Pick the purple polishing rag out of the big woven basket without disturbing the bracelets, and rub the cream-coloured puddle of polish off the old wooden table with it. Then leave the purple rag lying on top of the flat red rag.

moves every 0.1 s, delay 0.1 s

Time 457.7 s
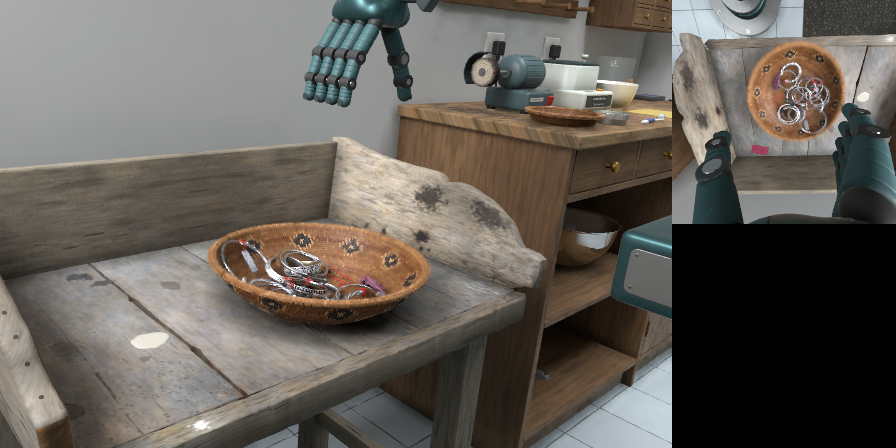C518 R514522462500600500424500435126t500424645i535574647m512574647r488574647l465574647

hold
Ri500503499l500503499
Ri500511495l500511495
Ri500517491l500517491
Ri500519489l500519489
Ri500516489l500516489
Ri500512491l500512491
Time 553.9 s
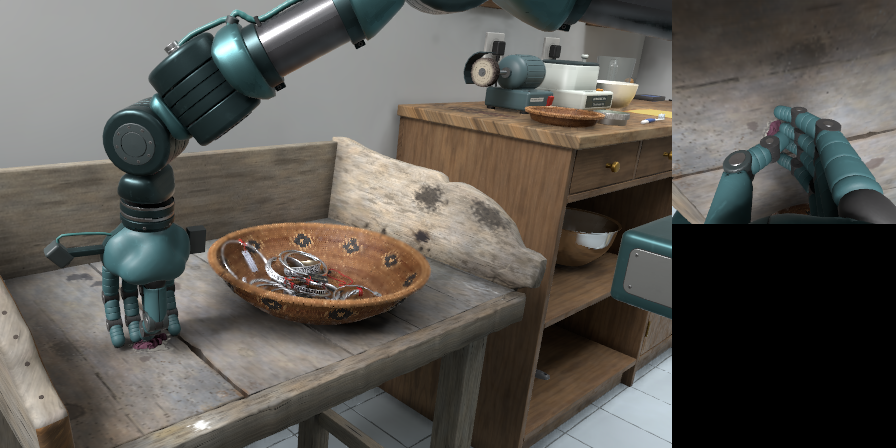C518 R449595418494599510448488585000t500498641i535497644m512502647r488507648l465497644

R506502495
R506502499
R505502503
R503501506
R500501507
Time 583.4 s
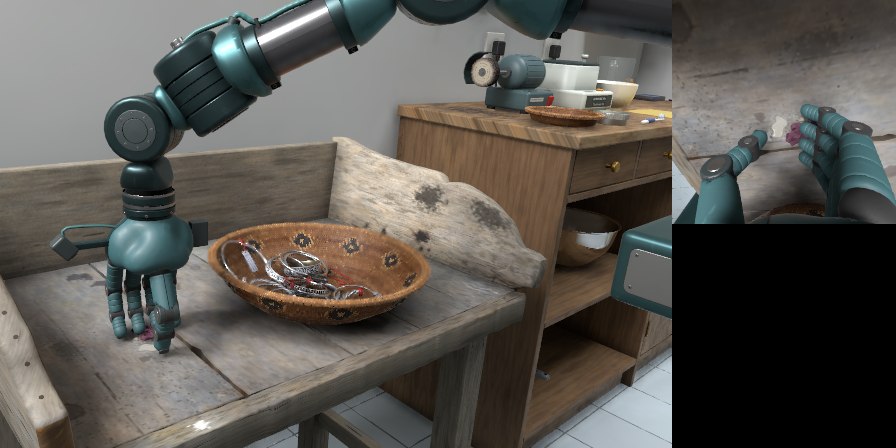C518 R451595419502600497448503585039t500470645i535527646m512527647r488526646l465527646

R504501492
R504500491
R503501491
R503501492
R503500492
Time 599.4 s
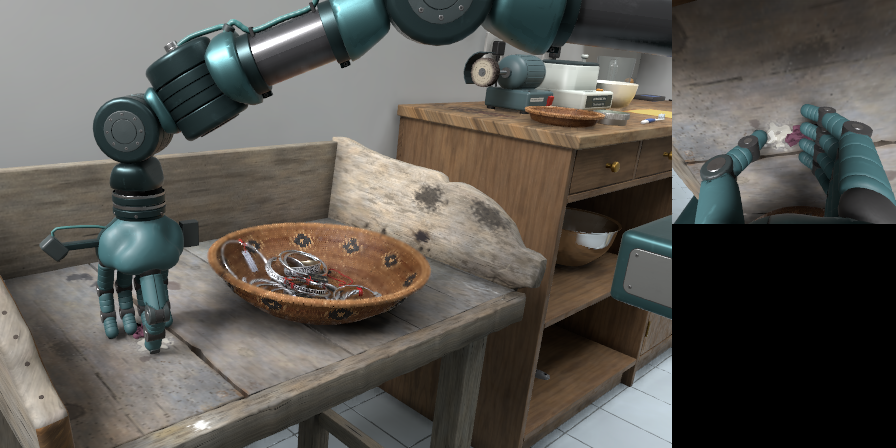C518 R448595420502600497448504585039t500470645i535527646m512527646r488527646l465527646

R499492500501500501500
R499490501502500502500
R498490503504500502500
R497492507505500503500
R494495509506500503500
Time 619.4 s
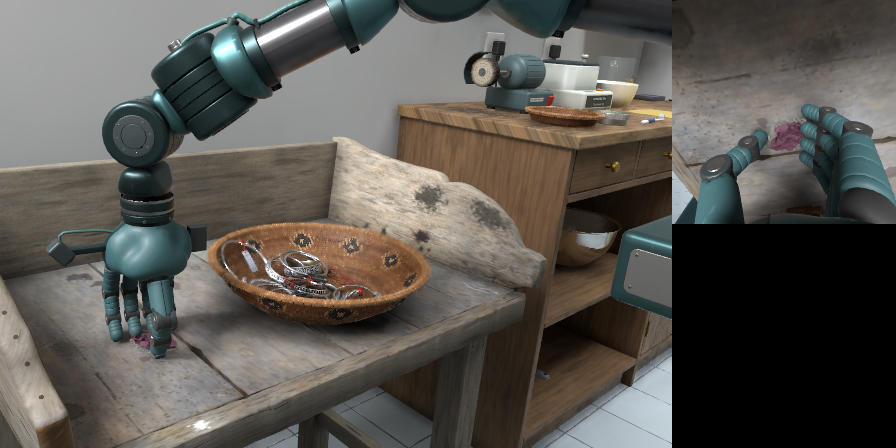C518 R451596418500600500448500585040t500470644i535528647m512528647r488528647l465528647

R500500503
R500500505
R499500505
R498500505
R497501505
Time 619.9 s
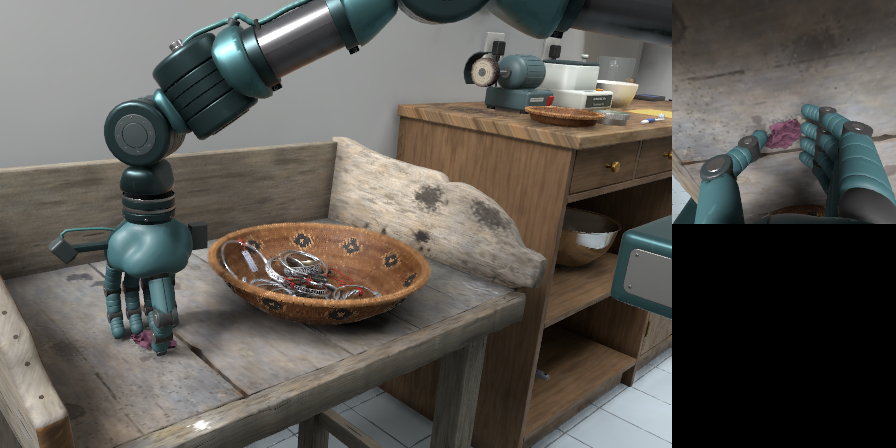C518 R450596420500600500448500585040t500470644i535528647m512528647r488528647l465528647

R497501505
R496500505
R496500504l500501500
R497500502
R498500501
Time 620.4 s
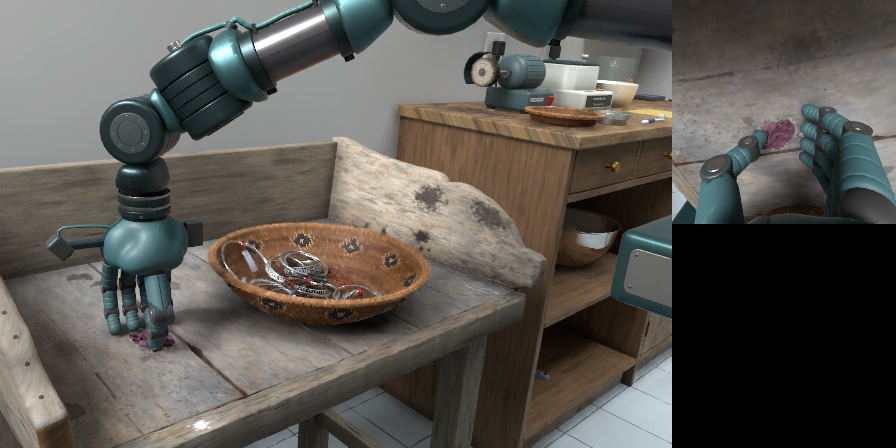C518 R448596422500600500448500585040t500470644i535528647m512528647r488528647l465528647

R499501500
R499501498
R500500496
R501500496
R501500495
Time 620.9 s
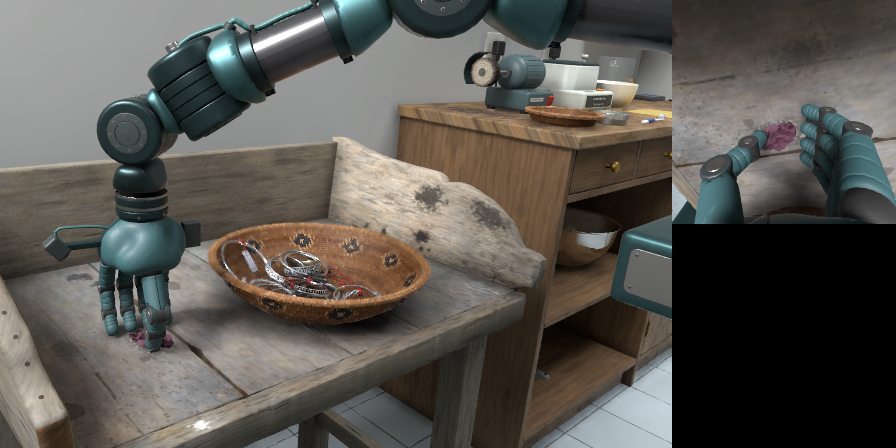C518 R448596421500600500448500585040t500470644i535528647m512528647r488528647l465528647

R502500495
R503500495
R503500495
R503500495
R503500496
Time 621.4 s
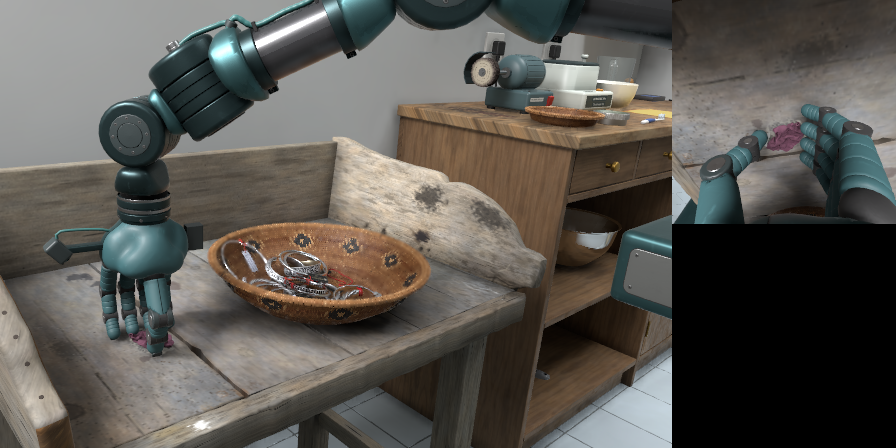C518 R450596418500600500448500585040t500470644i535528647m512528647r488528647l465528647

R503500498
hold
R502500500
R501500502
R500500503
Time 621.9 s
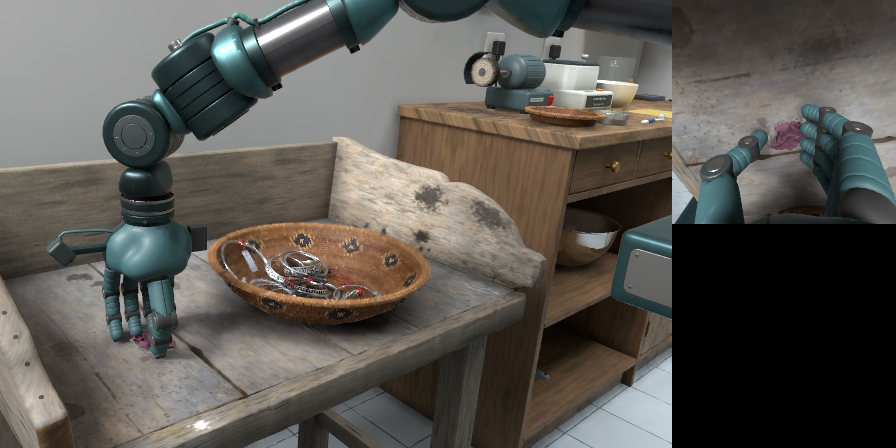C518 R451596418500600500448500585040t500470644i535528647m512528647r488528647l465528647

R499501504
R497500505501500500500
R495500506502500501500
R494499507503500502500
R493499509504500502500
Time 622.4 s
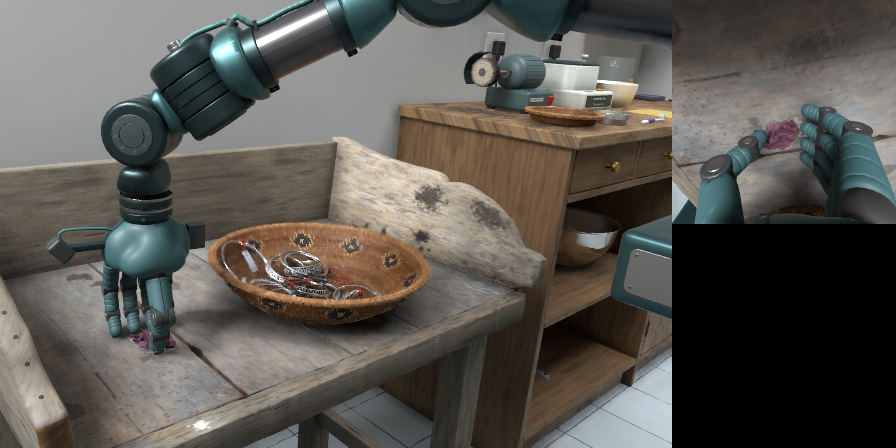C518 R449595421499600502448497585040t500470644i535528647m512528647r488528647l465528647

R492499511504500502500
R492499512504500502500
R493499512504500502500
R494500510503500502500
R495500508
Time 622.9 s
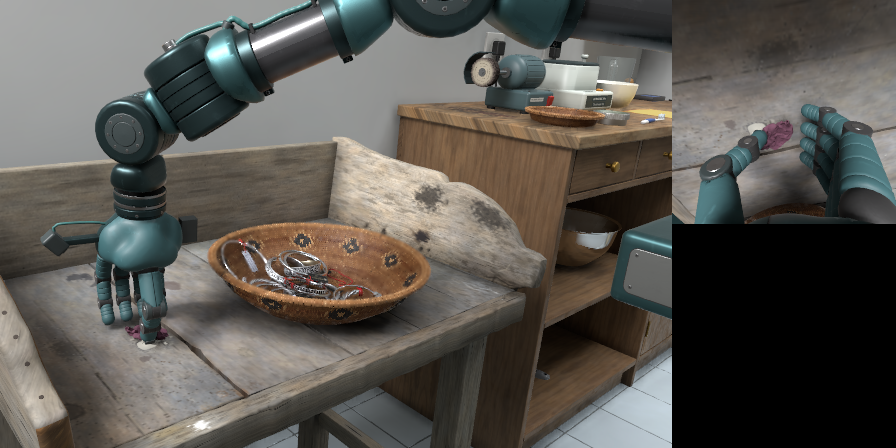C518 R445595426495600508448491585040t500470644i535528647m512528647r488528647l465528647

R496500507
R497498504
R498494502
R499491500
R500490500
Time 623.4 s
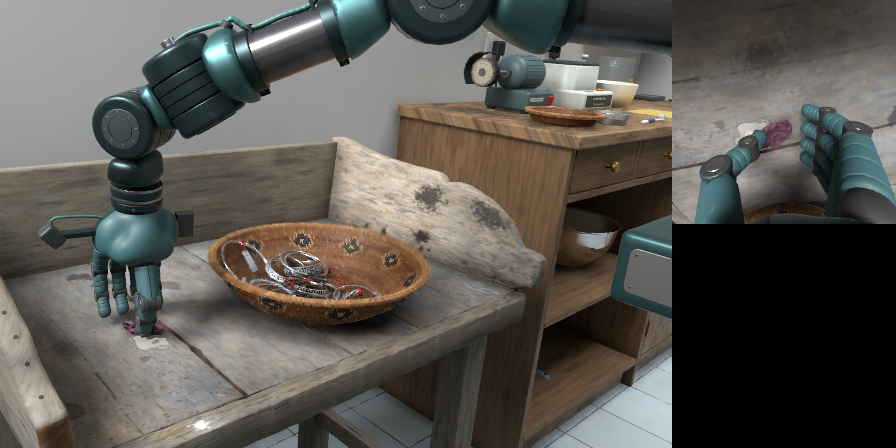C518 R443593428495599509448490585040t500470644i535528647m512528647r488528647l465528647

R500491499
R500493500
hold
hold
hold
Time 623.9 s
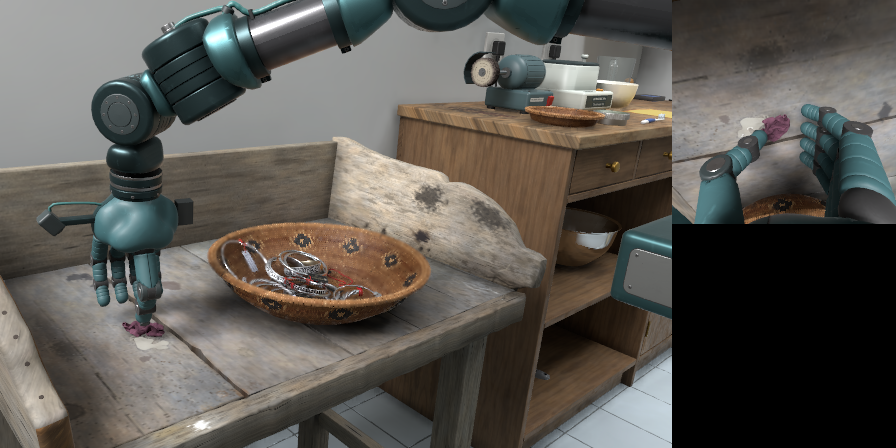C518 R443590428495599509448490585040t500470644i535528647m512528647r488528647l465528647

R502503500t500497500i500503500m500503500r500503500l500503500
R504505499498500499500
R505508499497500498500i500503500
R504510501496500498500
R502511501497500498500m500501500
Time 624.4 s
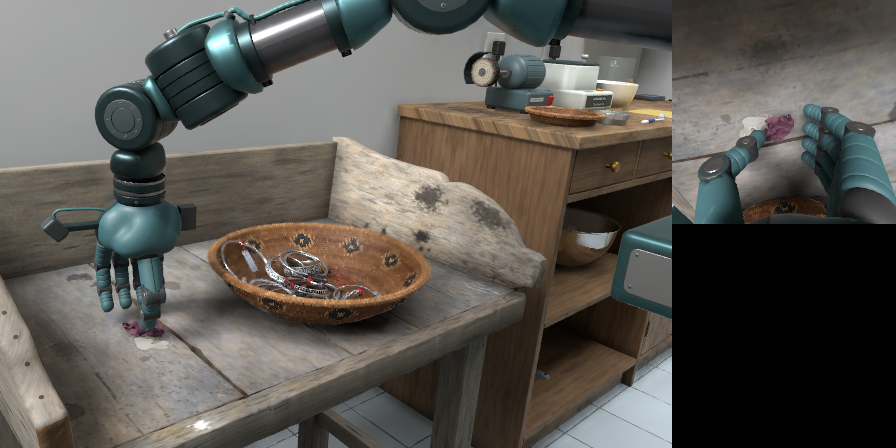C518 R445592428496600506448493585045t500468644i535530647m512530647r488530647l465531647

R501509501498500499500t500502500i500498500m500498500r500498500l500498500
R500505497t500501500i500499500m500499500r500499500l500499500
R501502497499500500500t500505499i500498500m500498500r500498500l500498500
R502501493499500499500t500501500
R503501491498500499500t500502500
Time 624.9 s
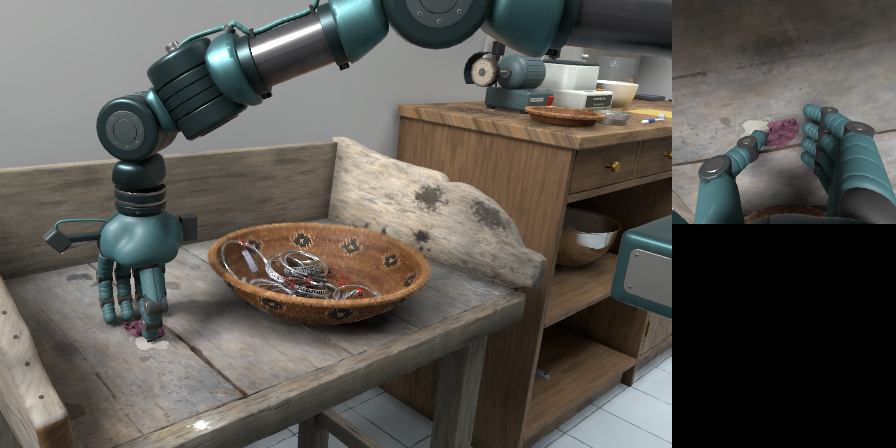C518 R446595427498600503448497585041t500470644i535529647m512529647r488529647l465529647

R504501488498500499500t500507498i500497499m500497499r500497499l500497499
R505501487498500499500t500512497i500495499m500495499r500495499l500495499
R505500486i500495499m500495499r500495499l500495499
R504500488t500496502i500500501m500500501r500500501l500500501
R503500490t500493502i500502501m500502501r500502501
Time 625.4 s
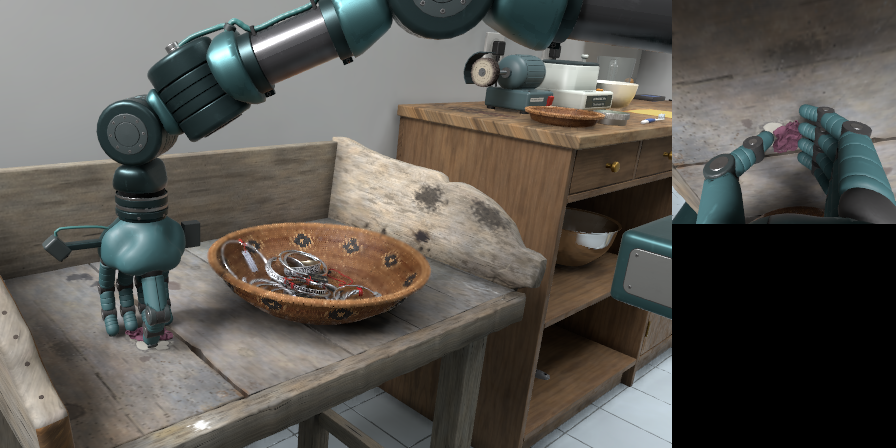C518 R448596421500600500448500585029t500478642i535525646m512525646r488525646l465525646

R503500492
R503500493l500501500
R502500494
R501500494
R500500495
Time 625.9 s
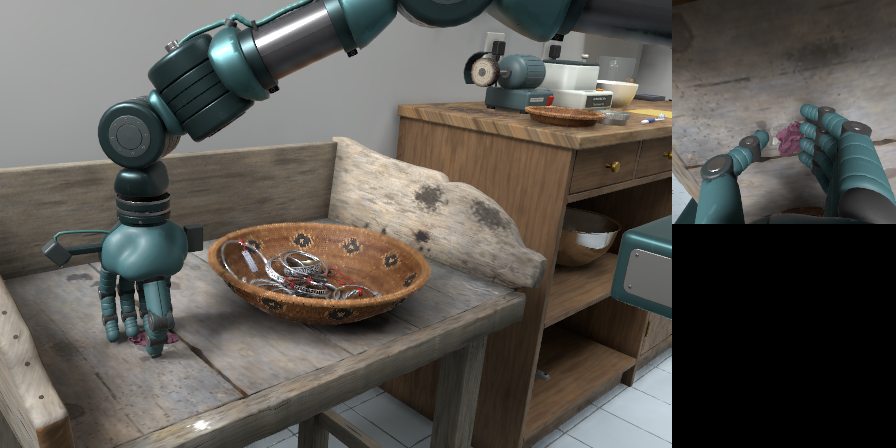C518 R449596417500600500448500585037t500472644i535527647m512527647r488527647l465527647

R500500496
hold
R499500500
hold
R499501503
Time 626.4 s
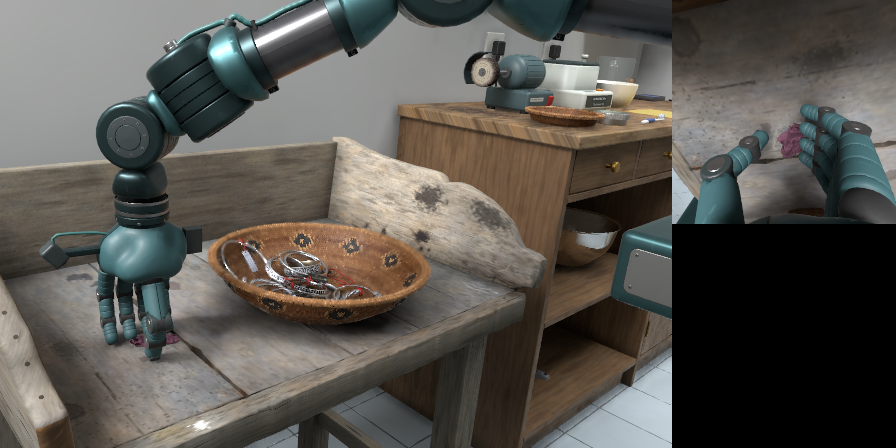C518 R449596416500600500448500585037t500471644i535527647m512527647r488527647l465527647

R499500504
R498500505
R498500505
R498501506
R498500506
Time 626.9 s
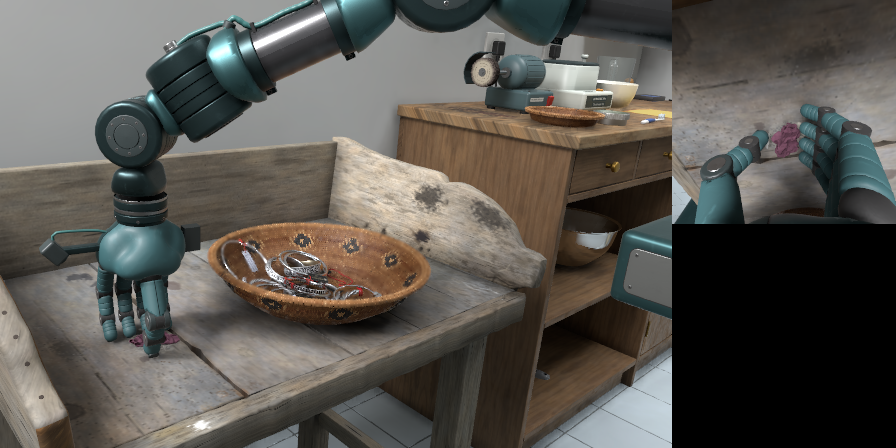C518 R448596418500600500448500585037t500471644i535527647m512527647r488526647l465527647

R498500505
R499501504
R500501503
R501500503
hold
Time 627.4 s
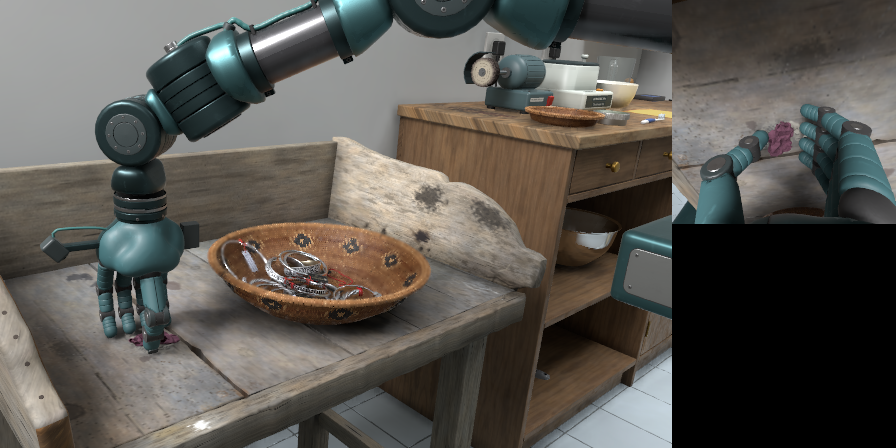C518 R448596420500600500448500585037t500471644i535527647m512527647r488527647l465527647

R502500500
R503500498
R503500497
R503500496
R504500495
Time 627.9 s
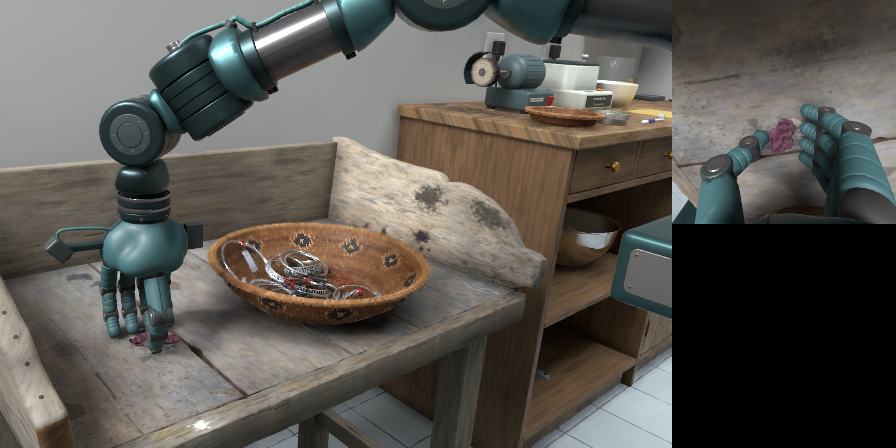C518 R449596420500600500448500585038t500471644i535527647m512527647r488527647l465527647

R503500495
R503500495
R503501495
R502500495
R501500497
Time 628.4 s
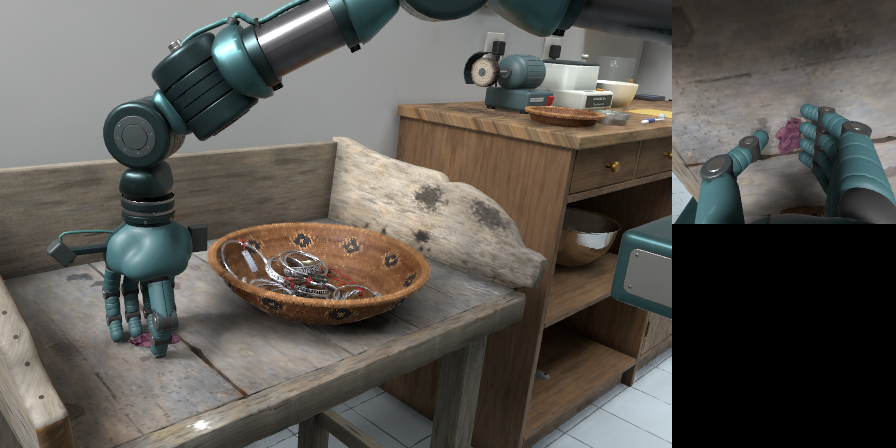C518 R451596417500600500448500585038t500471644i535527647m512527647r488527647l465527647

hold
hold
R499500501
R498500502
R497500503
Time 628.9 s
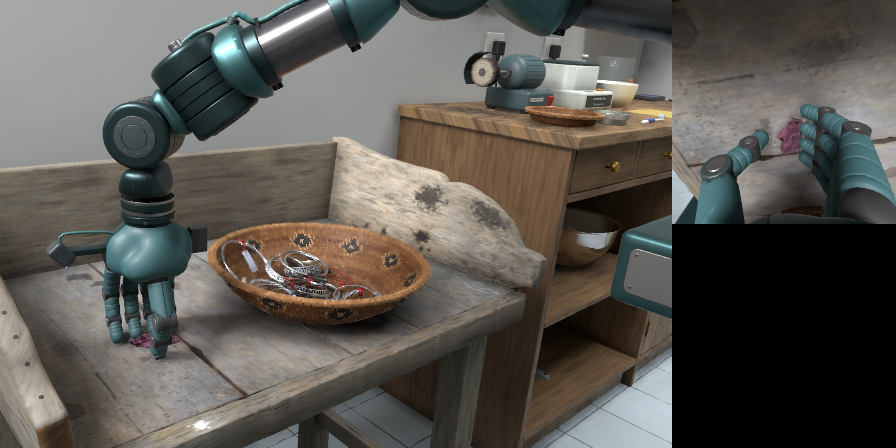C518 R451596417500600500448500585038t500471644i535527647m512527647r488527647l465527647

R496500503
R496501504
R496501505
R496500505
R496500504
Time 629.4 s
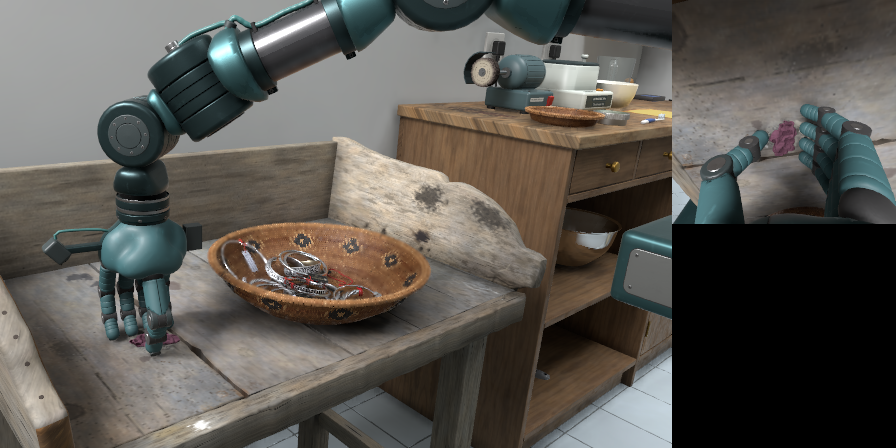C518 R448596419500600500448500585037t500471644i535527647m512527647r488527647l465527647

R496500503
hold
R498500501
R499500500
R500501499
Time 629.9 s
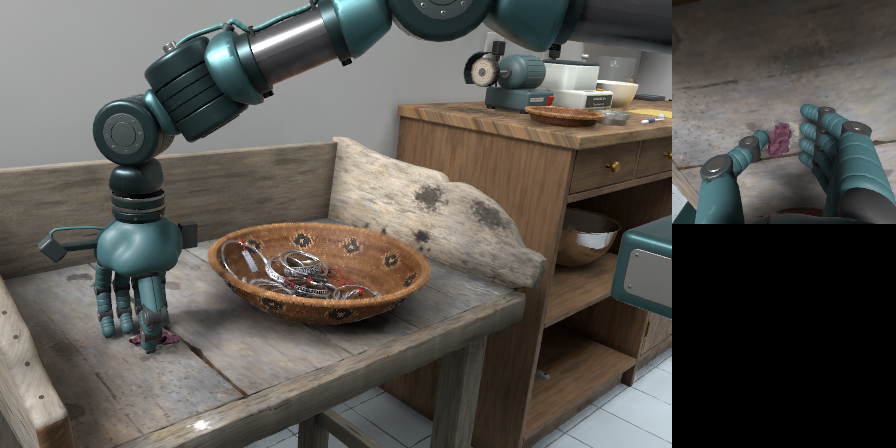C518 R447596420500600500448500585037t500471644i535527647m512527647r488527647l465527647

R501500497
R501500496
R502500495
R503500495
R503500495
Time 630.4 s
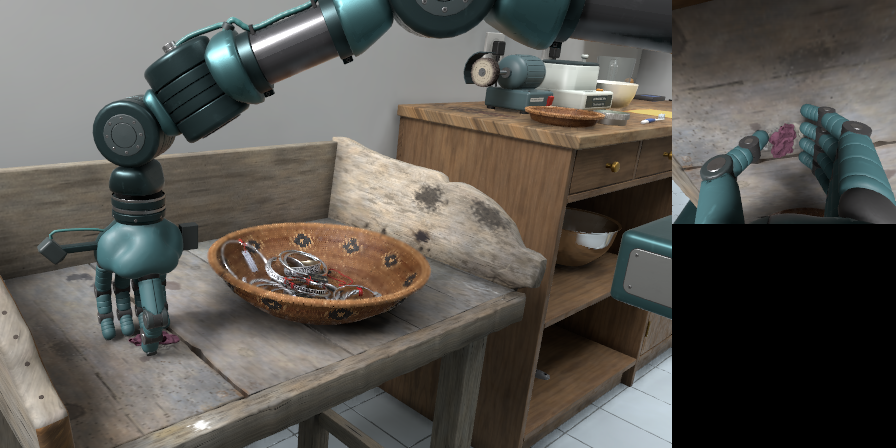C518 R448596418500600500448500585038t500471644i535527647m512527647r488527647l465527647

R503501495
R503500495
R503500496
R502500498
R502500499
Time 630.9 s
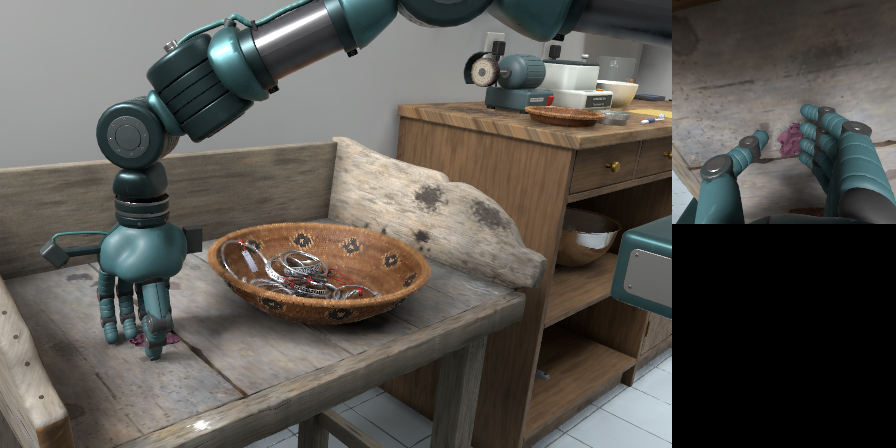C518 R450596416500600500448500585038t500471644i535527647m512527647r488527647l465527647

R502500501
R501500502
R500501503
R499501504
R499500506
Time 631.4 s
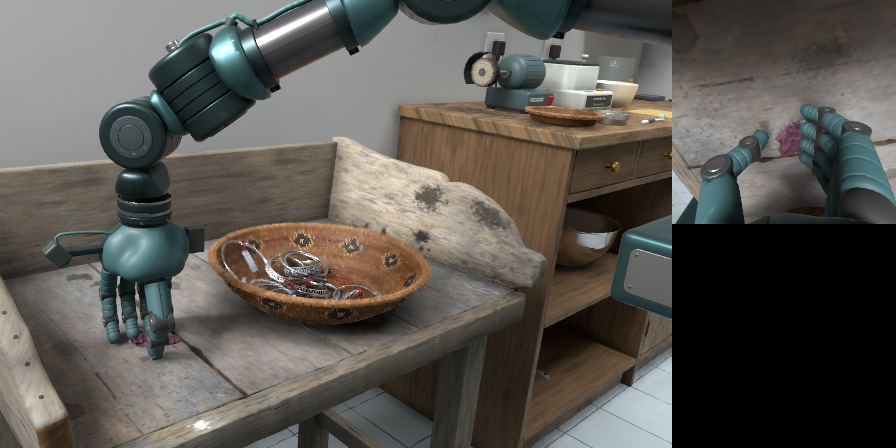C518 R450596417500600500448500585037t500471644i535527647m512527647r488527647l465527647

R499500506
R498500506
R498500505
R498500505
R499500504
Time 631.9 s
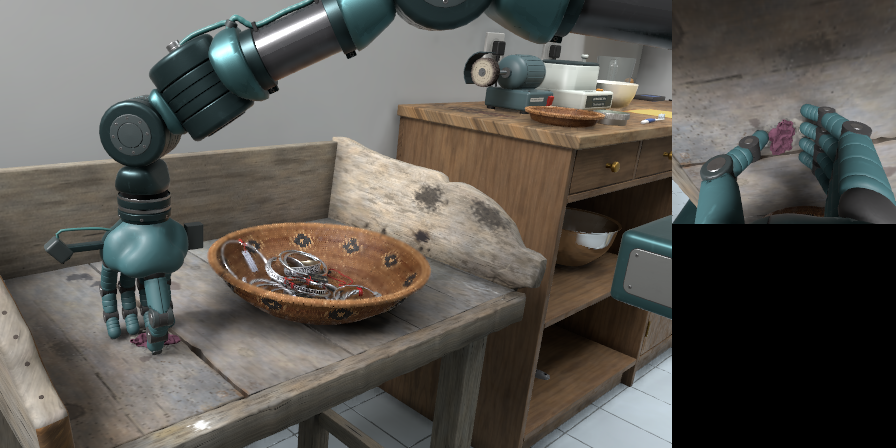C518 R449596420500600500448500585037t500471644i535527647m512527647r488527647l465527647

hold
R500500501
hold
hold
R499500501
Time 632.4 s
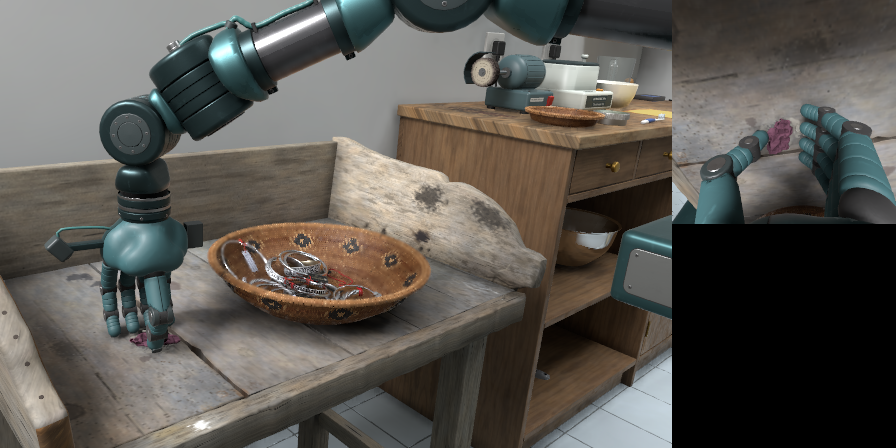C518 R449596421500600500448500585037t500471644i535527647m512527647r488527647l465527647

hold
hold
R501500499
R501500498
R502500496
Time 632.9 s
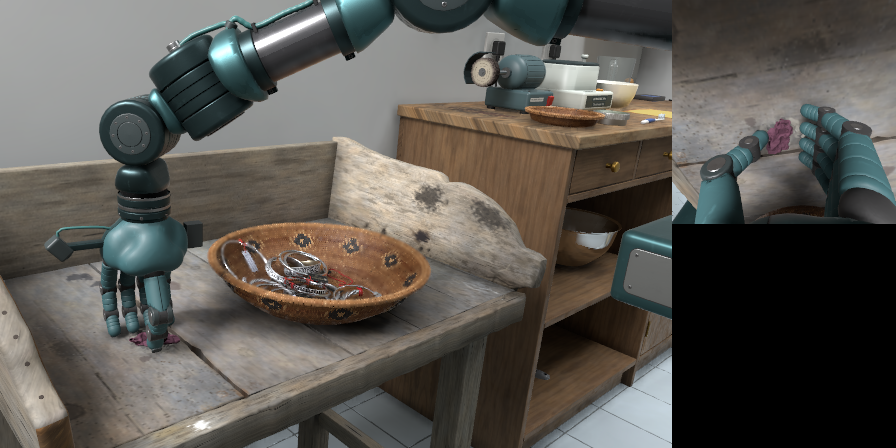C518 R449596421500600500448500585037t500471644i535527647m512527647r488527647l465527647

R502500495
R502500494
R502500494
R502500494
R501500495
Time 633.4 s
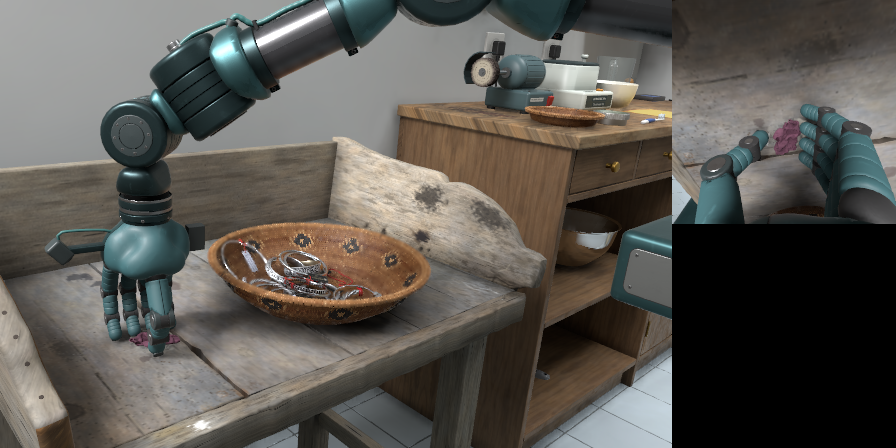C518 R450596418500600500448500585038t500471644i535527647m512527647r488527647l465527647

R501501495
hold
R500500498
R499500499
R498500500
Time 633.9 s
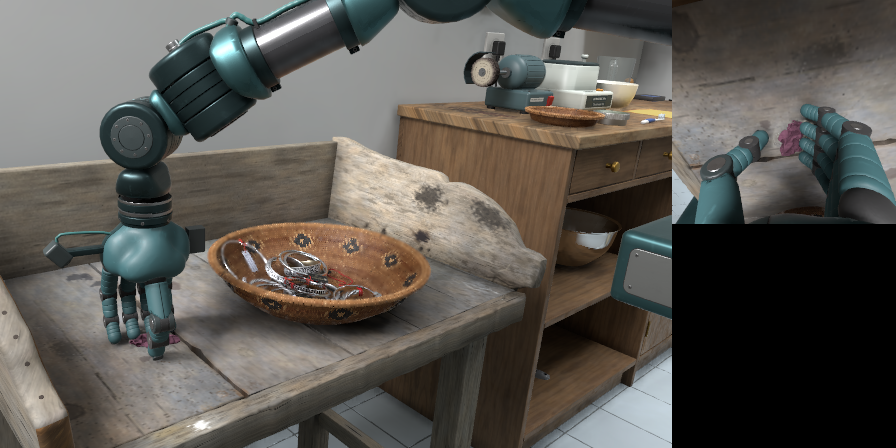C518 R450596416500600500448500585038t500471644i535527647m512527647r488527647l465527647

R497500502
R497501503
R497500504
R497500505
R496500505
